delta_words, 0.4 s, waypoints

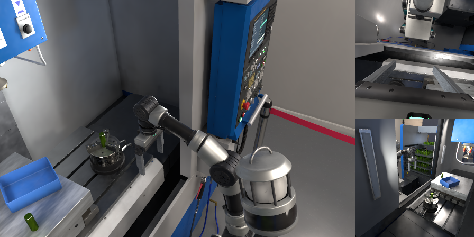R -120 941 871, 0 100 0, -49 0 -87, 128. Camera 1121, -1 64 77, 100 1 0

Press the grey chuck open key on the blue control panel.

R up 108
